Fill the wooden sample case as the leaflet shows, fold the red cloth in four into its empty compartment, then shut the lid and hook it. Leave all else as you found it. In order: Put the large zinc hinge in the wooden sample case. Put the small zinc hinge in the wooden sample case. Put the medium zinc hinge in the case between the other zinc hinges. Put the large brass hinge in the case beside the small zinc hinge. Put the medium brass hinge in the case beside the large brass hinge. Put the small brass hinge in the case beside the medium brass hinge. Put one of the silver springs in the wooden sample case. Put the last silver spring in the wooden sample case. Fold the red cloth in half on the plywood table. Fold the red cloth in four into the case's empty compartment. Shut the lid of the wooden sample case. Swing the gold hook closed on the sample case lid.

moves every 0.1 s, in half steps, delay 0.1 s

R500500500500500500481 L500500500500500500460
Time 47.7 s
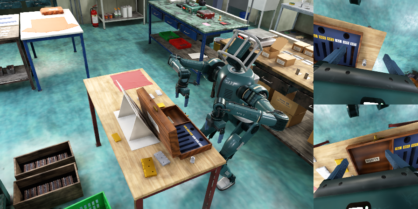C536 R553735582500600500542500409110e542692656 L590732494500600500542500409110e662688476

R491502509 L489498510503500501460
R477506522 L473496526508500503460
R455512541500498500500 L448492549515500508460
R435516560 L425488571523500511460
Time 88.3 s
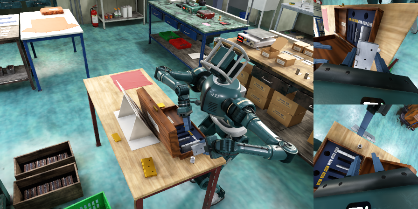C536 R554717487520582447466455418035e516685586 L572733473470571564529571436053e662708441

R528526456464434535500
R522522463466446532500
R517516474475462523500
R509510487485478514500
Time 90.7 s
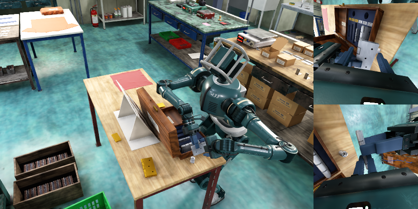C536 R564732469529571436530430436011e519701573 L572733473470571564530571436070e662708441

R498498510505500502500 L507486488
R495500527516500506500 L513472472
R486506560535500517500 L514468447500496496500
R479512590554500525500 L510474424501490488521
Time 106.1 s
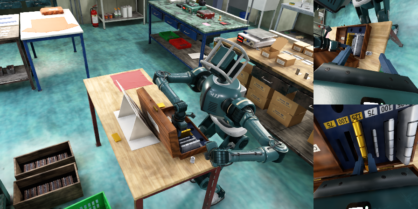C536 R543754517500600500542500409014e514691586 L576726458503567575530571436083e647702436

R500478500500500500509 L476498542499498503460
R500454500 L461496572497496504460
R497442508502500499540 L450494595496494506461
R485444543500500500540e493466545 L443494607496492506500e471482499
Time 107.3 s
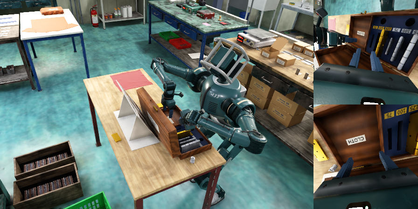C536 R526743563500600499541500409078e511690637 L544723520484571568530570435030e615688439

R456516621502502499500 L439490613500492509500e405452547
R457516618 L439492613498492510500e409446559
R457516618 L441492612497492508500e410446572
R458516615 L442492610499492507500e416450580
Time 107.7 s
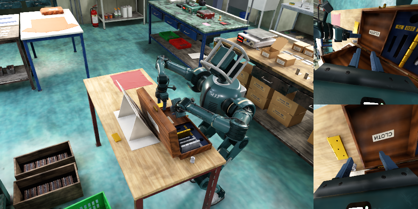C536 R516747589500600500540500408078e523698664 L532722544477571566530570435030e594677452

R459514610500502500500 L443492603499492507500e426454582
R469510584 L456494579499494507500e448466567
R478506557 L469496552500496504500
R491504527 L483496524
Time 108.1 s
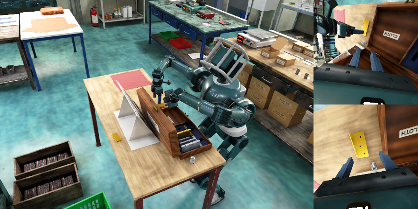C536 R509749607500600499539499408078e536703677 L522721562471571564530570436030e582670466

R497500508 L493498508501498502500
R500500500
hold
hold
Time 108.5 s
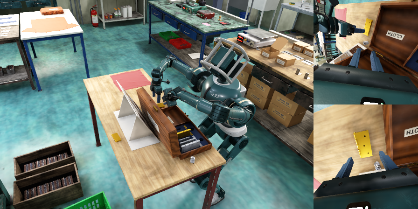C536 R509749608500600500539500408078e537703678 L522720563470571564530571436030e582670467

hold
R499500498
R499502498
hold
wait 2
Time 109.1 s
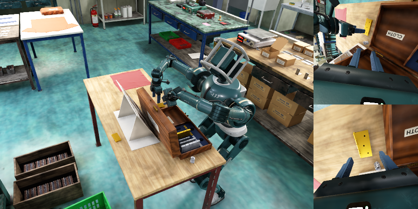C536 R509749608500600500539500408078e537703678 L522720563470571564530571436030e582670467

R499522503500502500500
R500544504
R501560506500502500500 L500500500
R500564504500502500500
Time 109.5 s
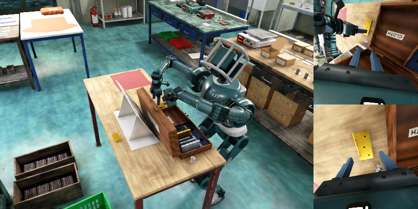C536 R509757609500600500538500407078e537705679 L522720563470571564530571436030e582670467

R500558504500502500500
R499544503
R500524500
hold
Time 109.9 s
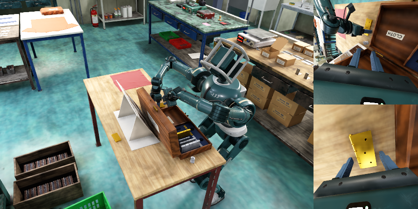C536 R509767609500600500537500407078e538707679 L522720563470571564530571436030e582670467

hold
R500500500500500500460
R500500500500500500460
R500500500500500500460
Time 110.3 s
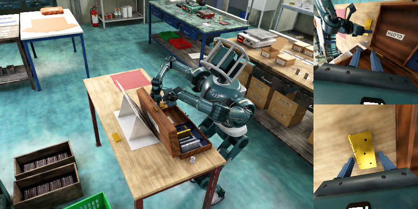C536 R509767609500600500537500407063e538707679 L522720563470571564530571436030e582670467

R500500500500500500460
R500500500500500500460
R500500500500500500490
R500500500500500500490
R500500500500500500490
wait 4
R500482500
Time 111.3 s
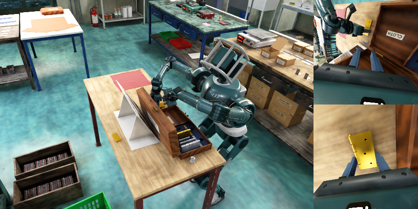C536 R509767609500600500537500407053e538707679 L522720563470571564530571436030e582670467

R500458500500502500500
R499424498497512499500
R500404496494526496500
R503420492489550492500
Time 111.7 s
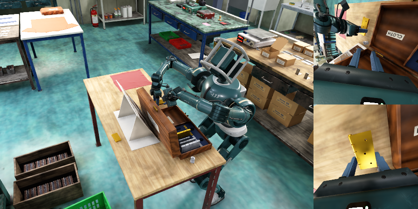C536 R509753609501600497528497404053e538705679 L522720563470571564530571436030e582670467

R506450488487572486500
R505470487485584483500
R505480487486586480500
R505484487489586477500
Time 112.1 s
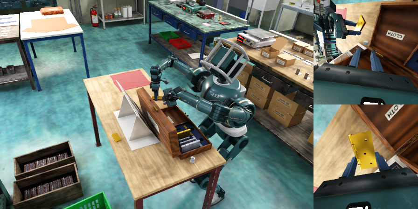C536 R510745606507598484470487405053e540705681 L522720563470571564530571436030e582670467

R505486487490584474500
R505486487491584471500
R504484489491584467500
R503484488492582464500
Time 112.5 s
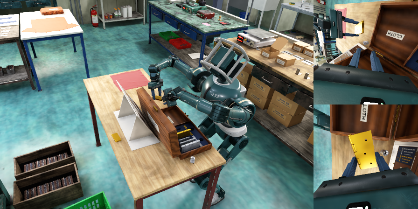C536 R511742604514594470418494443053e543706682 L522720563470571564530571436030e582670467

R505484487494580461500 L499500503500500500505
R505484487495578458500 L493502514
R506482488497576457500 L486504531
R506484488499576452500 L476508556
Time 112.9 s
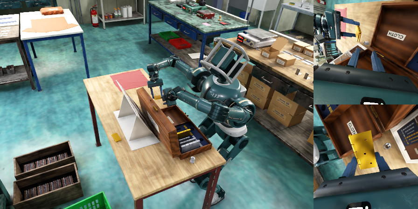C536 R512739601520588457402521497053e545706684 L520721566470571564530571436035e579670470

R504484489500574449500 L466510574
R504482489499572447500 L462512582e454498580
R504482489501570446500 L462512578
R504484489503564445500 L471508560
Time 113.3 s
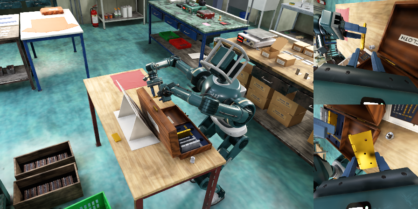C536 R513736598526579444430555545053e547707685 L512723582471571564530571436035e570670485

R504484489504556447500 L481504540
R503486492503542459500 L491500518
R502492495502528472500 L498500505
R501496497500514487500
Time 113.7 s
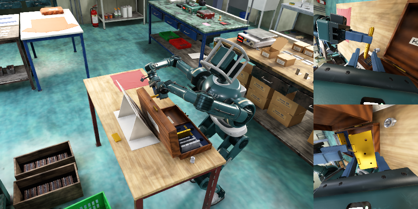C536 R514733597530571436467570563053e548707685 L510724588470571564530571436035e567671490

R501498497500504496500
R500498500
hold
hold
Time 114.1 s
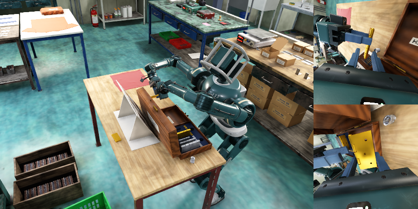C536 R514733596530571436470571564053e548707685 L510724588470571564530571436035e567671490

hold
L493514512
L488530526
L487538533
L487532528500500500465
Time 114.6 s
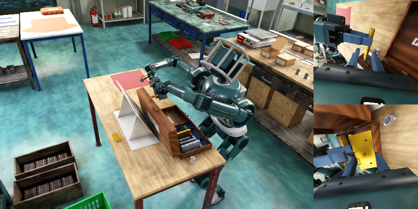C536 R513733597530571436470571564053e548707685 L508728591470571564530571436035e564674495

L493518517
L496506506
hold
hold
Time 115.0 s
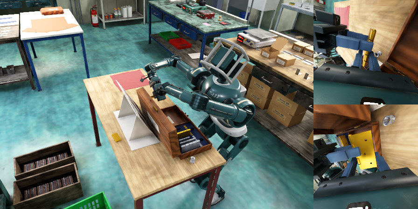C536 R513733597529571436470571564053e549707686 L507732594471571564530570435011e563676497

hold
R503502496499500498517
hold
hold
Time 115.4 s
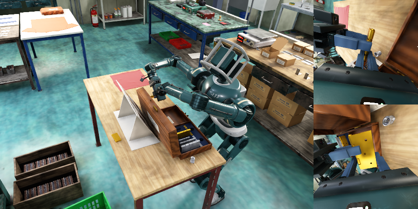C536 R513733597529570435471571564062e549707686 L507732594471571564530570436011e563676497

hold
R501498502 L501496497
R495486513 L506496488497500499500
R486472527501500502500 L513498476492500497500
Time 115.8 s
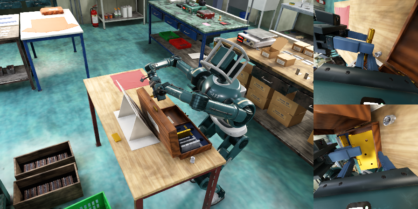C536 R513733597530570436471571564070e549707686 L507732594470571564530570436011e563675497

R465468539505500506500 L530502450485500492500
R444470545508502512494 L545504423477500489500e533460462
R413488541514506520500 L556506400469500486500e543452455
R390506539518508529500 L564506388465500483500e547456453
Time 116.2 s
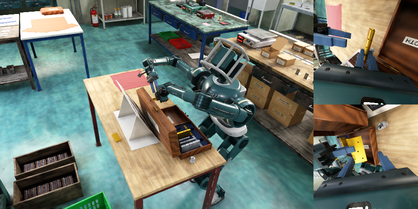C536 R504727605524575438467566567064e546706684 L514733581475581553534559427011e569668490

R380518537520508533500 L565506385465500481500e547462453
R376518537521508534500 L566506382465500481500e548464457
R379516538522508536500 L567506384463500482500e548466462
R377516539522510536500 L567506384463500482500e550470465
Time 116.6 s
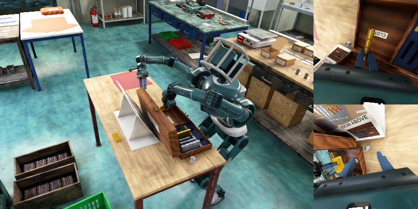C536 R479729613502586449458547577064e537704679 L528734557486594531540534415011e580660480

R376516537522510536500 L567508384465500481500e549474468
R376514537522510536500 L563512390467500482500e544480472
R380512537521510534500 L547530413473500486500
R390512535517508532500 L532548442480500492500
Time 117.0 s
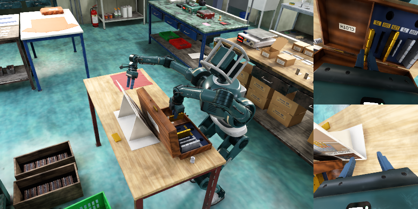C536 R453732621477590463455524586064e530704672 L541736533497600507542507410011e588656475

R415510527514506524500 L518552472
R442506519510506517500 L508544489496500497500
R471502509505504511500 L503526496
L500508500
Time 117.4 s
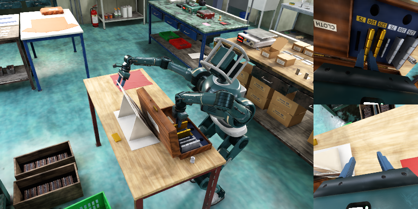C536 R437734626462588472456509589064e526703668 L544747528500600500542500409011e586658474

R498500501501500502500
hold
hold
hold
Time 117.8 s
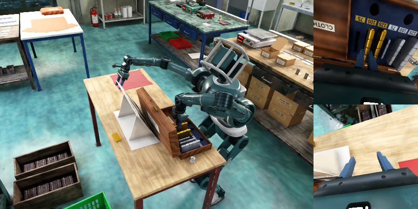C536 R436734627461588473456509589064e526703668 L544747528500600500542500409011e586658474

hold
hold
L500496500
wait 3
L494508496
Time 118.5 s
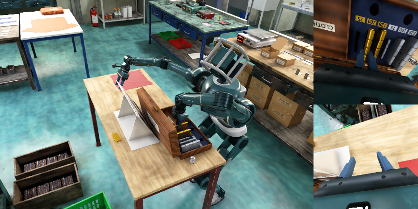C536 R436734627461588473456508589064e526703668 L544747528500600500542500409011e586658474

L486518493
L488524494
L494526496e489504505
L499524498
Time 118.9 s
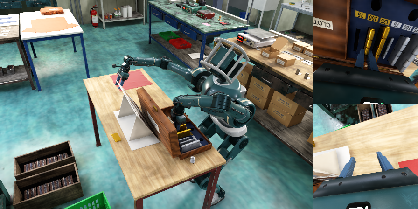C536 R436734626461588473456508589064e526703668 L542752527500600500542500409011e583660475

L501524502
L501524502
L500520500
L502512499
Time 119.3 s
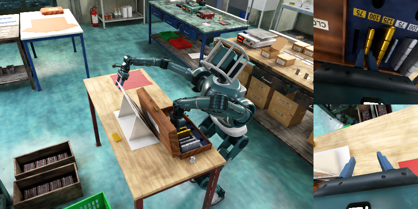C536 R436734627461588473456509589064e526703668 L542757527500600500542500409011e581662476

hold
hold
hold
R520498495508486503468 L500488500500500500510
R544496486516470506500 L500478500500500500507
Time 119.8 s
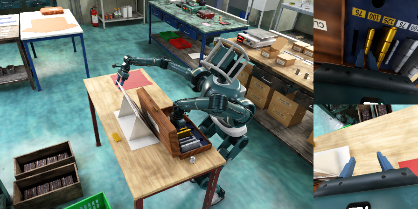C536 R436734627461588473456509589064e526703668 L542758527500600500542500409011e581662476

R573492476526450508500 L500458500
R596490470533432509500 L501440497500502500500
R610490465535422508500 L506418488500512500500e542474482
R616490465537416507500 L516408477498528501540e555476472
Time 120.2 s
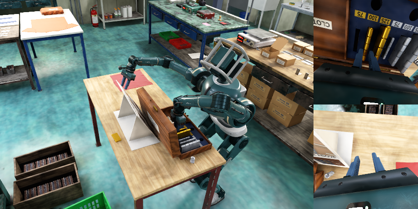C536 R453732621466591477424488564032e533704675 L542747526500600500541500409018e587658473

R619488461537412507500 L529434455497554504540e560496449
R617488457533412504500 L542474435497576504540e559518430
R613488448532412502500 L546496425496588502535e561532424
R609488441529412501500 L548498424495590503500e566538429
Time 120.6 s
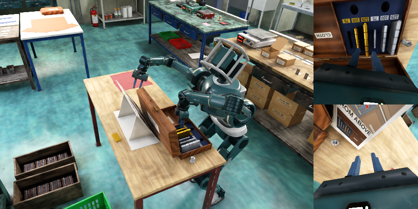C536 R478730612474595482404474501032e536703678 L549735516497600500498500400042e600661459

R606490430527410501500 L549498426493590503500e571542435
R602488421526410499500e459474460 L549498426492590502500e575546440
R596488412525412497500 L547500427492588502500e577550448
R590488406522414496500 L547500427492588502500e580552455
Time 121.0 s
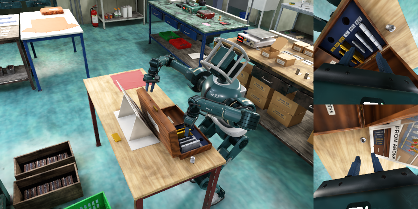C536 R498728599481597487420477444032e531700673 L558735502495600498443496418064e612668449

R585490400518416496500 L549498426489588501500e585556460
R582490397515418495500 L548498424489590501500e587558469
R579490396514418493500 L546498425489590501500
R577488397513420494500 L547498427488588499500
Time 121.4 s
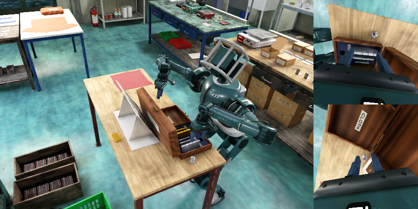C536 R518725576491599494476492403032e515691648 L569734484492600497403491479064e636684439

R573490399510422493500 L547498427488588499500
R571490407509428491500 L547498427488588499500
R556492427507444492500e489484403 L546498429487584500500
R537496451502462495500e501478442 L542498435487578500500
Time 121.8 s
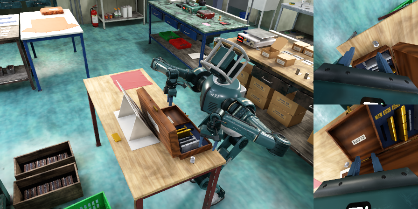C536 R534723555498600500530500405032e509686622 L579734468489599496410492542064e653698438

R517498476498480496500e504484476 L533498453490560498500
R506500493499494498500 L521498470493540499500
L508498485496520500500
hold
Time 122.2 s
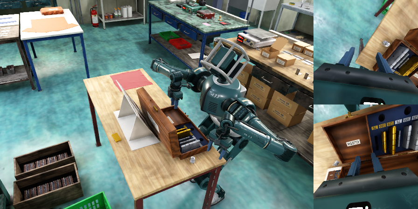C536 R537723551500600500542500409032e510684619 L586734459487599494433495574064e660705440

hold
hold
hold
L500502500
hold
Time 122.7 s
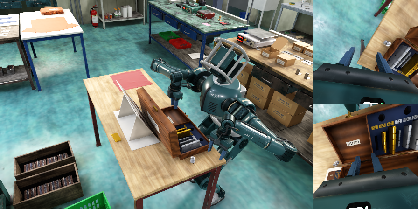C536 R537723551500600500542500409032e510684619 L586734459487599494433496575064e660705440

L500502500
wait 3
B499500499
B497502497
B494505494
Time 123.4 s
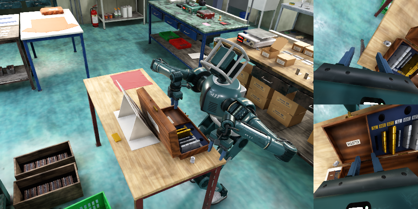C536 R537723551500600500542500409032e511684619 L586734459487599494434496575064e660705440

B491508491
B488511487
B486514484
B483517481
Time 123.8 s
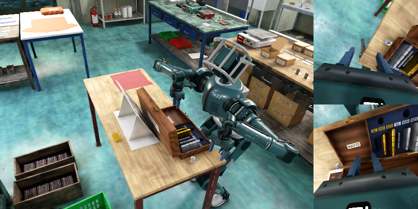C536 R542723552500600500539500408032e519684621 L587734459487599495436496577064e662705436

B481519478
B478522475
B476524472
B473526469
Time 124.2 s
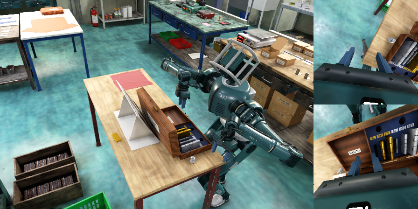C536 R552723553500600500533500406032e535684624 L591734457487599495441496581064e664705429

B471528467
L500500500 B469531465
B467533463
B466535461
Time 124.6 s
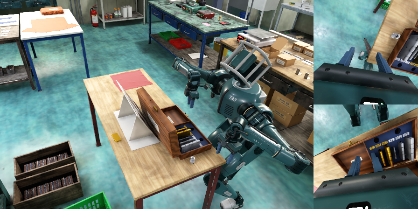C536 R568723553500600500523500403032e558684626 L597734454486599497450496586064e666705419

R500498500 B464536459
B463537457
B461539455
B461540454
